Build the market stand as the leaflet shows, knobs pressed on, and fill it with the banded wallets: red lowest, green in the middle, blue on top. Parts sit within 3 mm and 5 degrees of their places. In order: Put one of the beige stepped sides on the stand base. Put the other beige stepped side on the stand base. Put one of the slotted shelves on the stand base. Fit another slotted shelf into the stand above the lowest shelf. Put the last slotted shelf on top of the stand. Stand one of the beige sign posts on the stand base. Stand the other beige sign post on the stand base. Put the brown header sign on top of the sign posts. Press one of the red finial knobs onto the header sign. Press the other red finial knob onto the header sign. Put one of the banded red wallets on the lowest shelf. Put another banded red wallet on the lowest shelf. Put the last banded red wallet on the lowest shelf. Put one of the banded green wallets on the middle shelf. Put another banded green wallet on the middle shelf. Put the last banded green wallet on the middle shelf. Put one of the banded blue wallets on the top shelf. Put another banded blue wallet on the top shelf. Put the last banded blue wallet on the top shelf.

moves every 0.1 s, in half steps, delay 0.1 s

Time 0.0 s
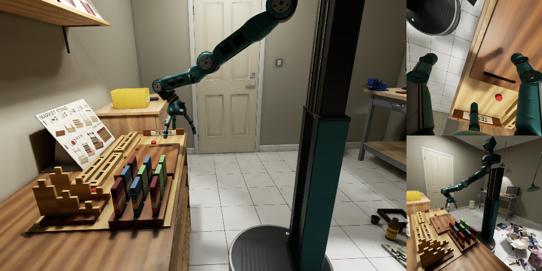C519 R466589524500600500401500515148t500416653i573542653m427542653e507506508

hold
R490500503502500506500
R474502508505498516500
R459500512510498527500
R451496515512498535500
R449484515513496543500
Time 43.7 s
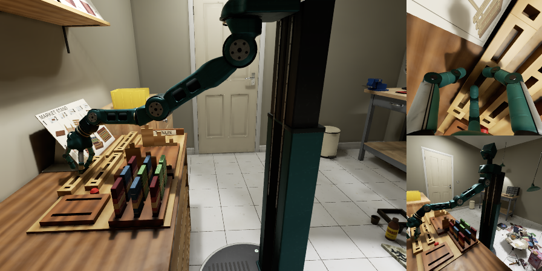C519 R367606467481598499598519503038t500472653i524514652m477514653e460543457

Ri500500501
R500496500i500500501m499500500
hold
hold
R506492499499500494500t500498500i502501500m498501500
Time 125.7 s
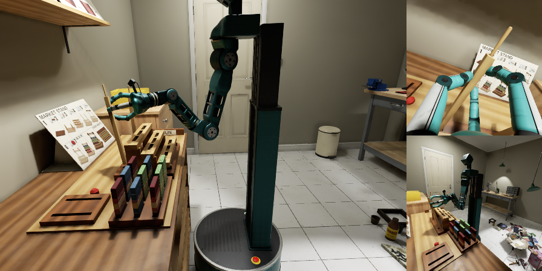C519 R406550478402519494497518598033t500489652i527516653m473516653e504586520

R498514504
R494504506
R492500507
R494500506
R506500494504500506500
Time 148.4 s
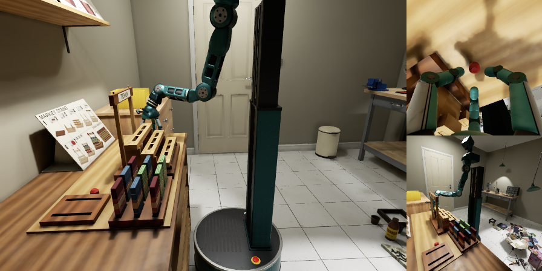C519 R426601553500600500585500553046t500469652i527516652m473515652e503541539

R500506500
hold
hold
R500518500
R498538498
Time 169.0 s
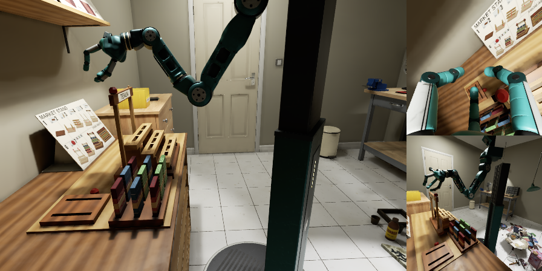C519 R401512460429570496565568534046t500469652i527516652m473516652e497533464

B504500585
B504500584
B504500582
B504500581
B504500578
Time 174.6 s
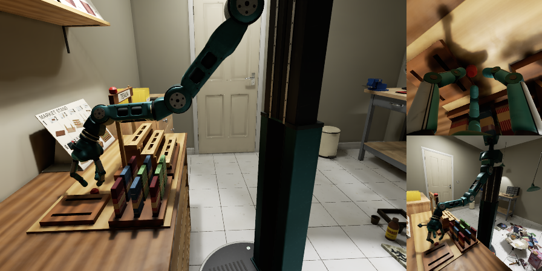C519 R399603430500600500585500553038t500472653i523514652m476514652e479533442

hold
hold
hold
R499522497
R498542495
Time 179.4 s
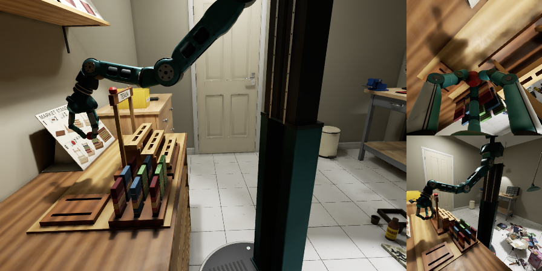C519 R392564456505600506594494534024t500478651i515509650m481511651e471511452

R498422596500510500500m511491494
R507422595499512502500m511491494
R512422593497512503500i496497498m511491494
R521422593497512503500t500510496i495497498m511491494
R529422594499514502500t500511495i494496497m512490493
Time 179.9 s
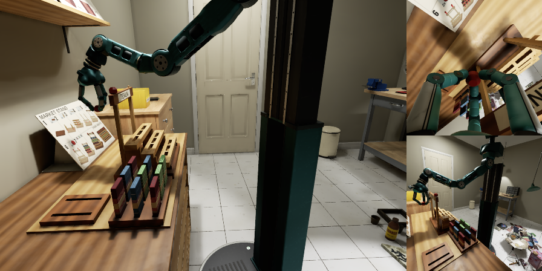C519 R392544482504600503597495523025t500478651i516509651m481511651e467503465

R539426591499514502500t500512495i493495497m513489493
R544428589499514504500t500513494i492495496m514489492
R547434581499514502500t500514493i491494495m516488490
R550442574497512501500m516488490
R546456564497510501500m516488491
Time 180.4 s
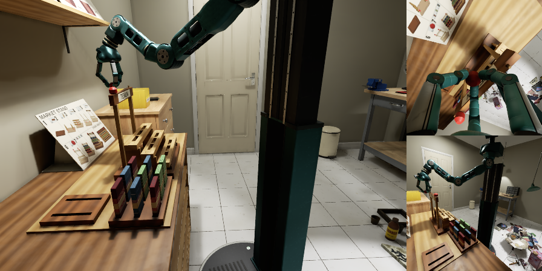C519 R402524506501600501599499511024t500478651i516509650m481511651e470498479

R539470552500510500500t500509496i497498499m510491494
R532488539500508500500m510491494
R523506524m510490494
R513520512i497497498m511490494
R503528503i496497498m511490494
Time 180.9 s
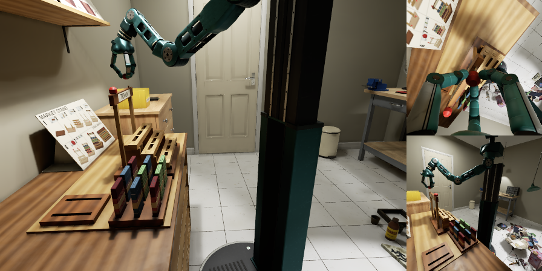C519 R412518519500600500600500503025t500478651i516509651m481511651e474497487

R500524500t500510496i496496498m511490494
Ri495496498m512490493
R500502500500502500500i495496498m512489493
Rt500511496i495496498m512489493
Rt500512495i494496497m513489492
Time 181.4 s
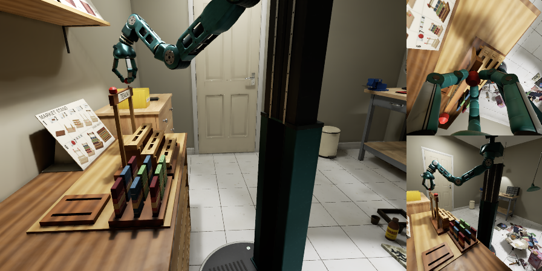C519 R413522519500600500600500503025t500478651i516509651m481511651e475500487

R500502500i494495497m513489492
R500506500i494495497m513488492
R500510500t500513494i493495496m514488491
R500508500i493495496m514488491
R500506500i493495496m514488491
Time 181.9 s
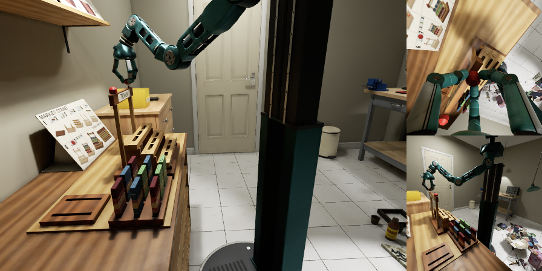C519 R413523519500600500600500502025t500478651i516509651m481511651e476500486

R501506498i493495497m514488492
R501508498i493495497m514488492
R500510500i493495497m514488492
R500512500i493495496m514487491
R500512500i493495496m514487491
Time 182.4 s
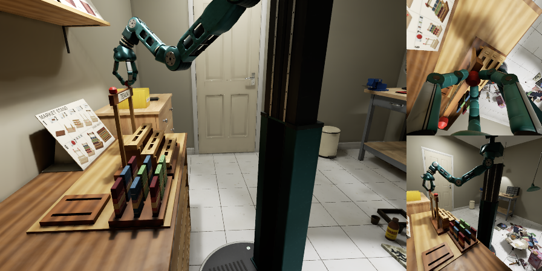C519 R413526519500600500600500502024t500478651i516509651m481511651e476501486

R500512500i493495497m514487492
R501512498i493495497m514487492
R501514498t500514493i492494496m515487490
R500516500i492494496m515487491
R500518500i492494496m515487491
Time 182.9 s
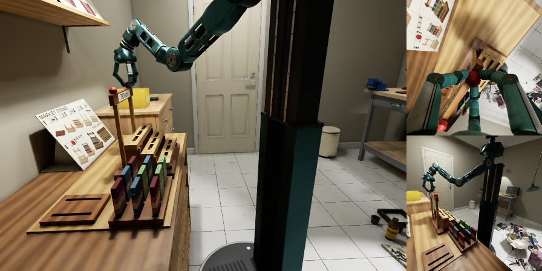C519 R413527519500600500600500502024t500479651i516509650m482511651e477502486

R497502501i492494496m515487491
Ri492494496m515487491
Ri492494496m515487491
R501502498500500500500i492494496m515487491
Ri492494496m515487491
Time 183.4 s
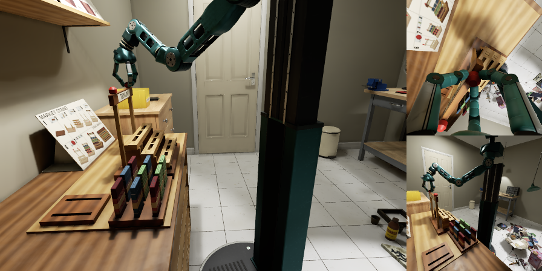C519 R412527520500600500600500502024t500479651i516509650m482511651e476502486

Ri492494496m515487491
Ri492494496m515487491
Ri492494496m515487491
R500500500i492494496m515487491
R500498500i492494496m515487491
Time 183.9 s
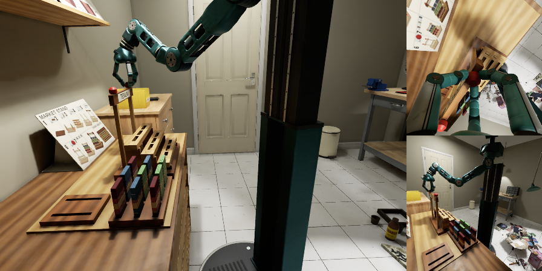C519 R413527519500600500600500502024t500479651i516509650m482511651e477502486

R500494500i492494496m515487491
R500492500i492494496m515487491
R500492500i492493496m515487491
R500494500i492493496m515487491
Ri492493496m515486491
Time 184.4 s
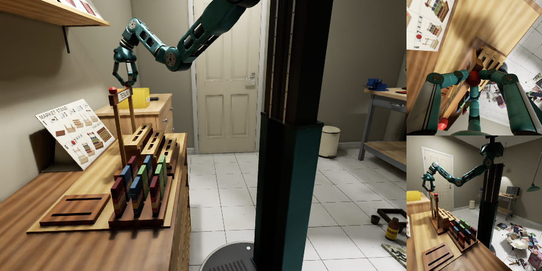C519 R413526519500600500600500502024t500479651i516509651m482511651e476501486

Ri492493496m515486491
Ri492493496m515486491
R500500500i492493496m515486491
R500504500i492493496m515486491
R500506500i492493496m515486491
R501506498i492493496m515486491
Ri492493496m515486491
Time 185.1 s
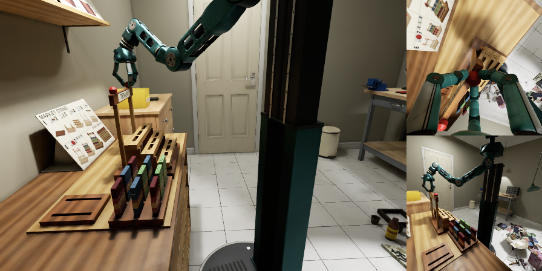C519 R413527519500600500600500502024t500479651i516509651m481511651e476502486

Ri492493496m515486491
Ri492493496m515486491
Ri492493496m515486491
Rt500510495i496496497m511489493
Rt500493499i504502499m496502499
Rt500495498
Rt500495498i504502499m496502499
Rt500494500i505503500m494503500
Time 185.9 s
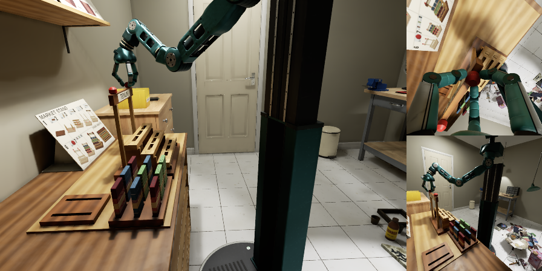C519 R413527519500600500600500502030t500474650i518511650m480512650e477502486

Rt500496503i508504502m494503502
Rm496502502
Ri504502502
Rt500500501m500500501
Rm500500501
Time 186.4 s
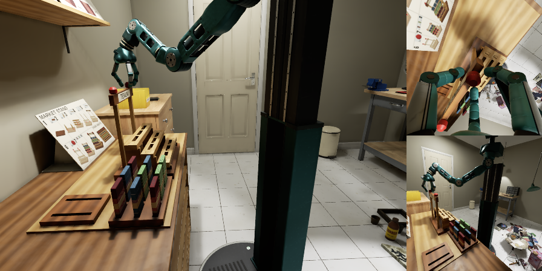C519 R413527519500600500600500502046t500469652i527516652m473516652e477502486

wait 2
R500478500
R501456498
R497446490502498501500
R494448476502494501500
R488456450504490500500
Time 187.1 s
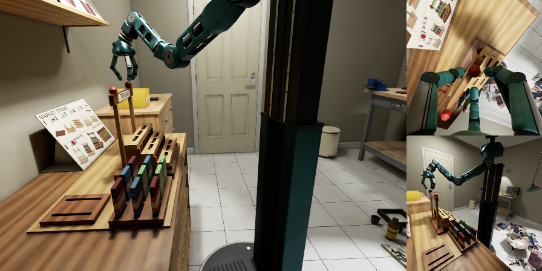C519 R412518518500600501600500503046t500469652i527516652m473516652e475499486

R484468427508488501500
R483480403510484502500
R483488387509480504500
R488494379511478504500
R497500378512476503500
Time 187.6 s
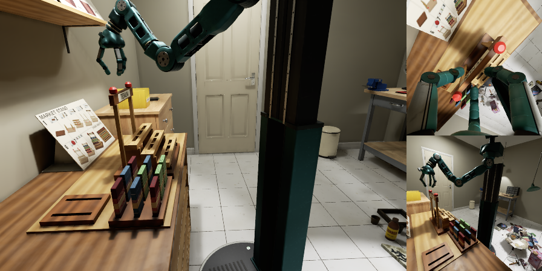C519 R408511495496600509598502518046t500469652i527516652m473516652e470501475

R506508377513476501500
R513514378513478501500
R520524381511480500500
R527534386512480498500
R534548393510480496500
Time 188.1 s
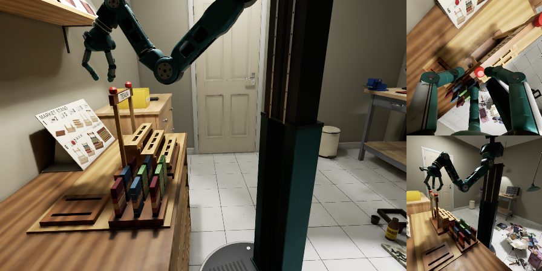C519 R411515462492598519592500538046t500469652i527516652m473516652e471510455

R541558402509482493500
R548568412511482489500
R554576420511482489500
R558580426512484487500
R561580430512482487500
